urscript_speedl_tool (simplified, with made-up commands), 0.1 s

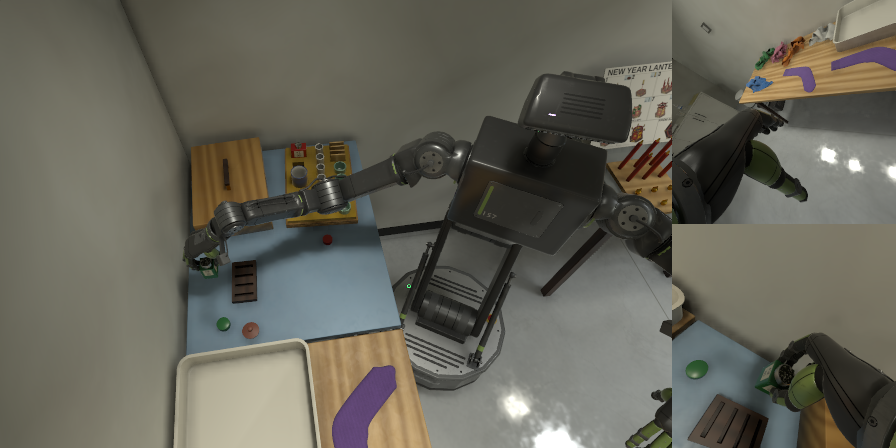R -365 1076 566, -1 100 0, -99 -1 -11, 35, tips 15 20 124, 24 70 126, 7 70 125, -10 41 58, -21 40 52. L 590 892 134, 1 100 0, 66 -1 76, 96, tips 15 12 123, 21 -106 124, 4 -106 125, -13 -107 122, -28 -104 102. Base. Camera 1236, 0 84 54, 100 0 0

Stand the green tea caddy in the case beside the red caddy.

right: speedl(in_tool([-0.206, -0.138, -0.111, 0.00, 0.00, 0.00]), a=5)
right: rq_move(201)
right: set_thumb([0.000, 0.000, 0.000])
right: set_index([0.000, 0.000, 0.000])
right: set_middle([0.000, 0.000, 0.000])
right: set_ring([-0.010, 0.008, -0.014])
right: set_little([0.000, 0.000, 0.000])
left: speedl(in_tool([0.000, 0.003, -0.001, 0.00, 0.00, 0.00]), a=5)
left: rq_move(0)
left: set_thumb([0.000, 0.000, 0.000])
left: set_index([0.000, 0.000, 0.000])
left: set_middle([0.000, 0.000, 0.000])
left: set_ring([0.000, 0.000, 0.000])
left: set_little([0.000, 0.000, 0.000])
set_base([0.000, 0.000, 0.00])
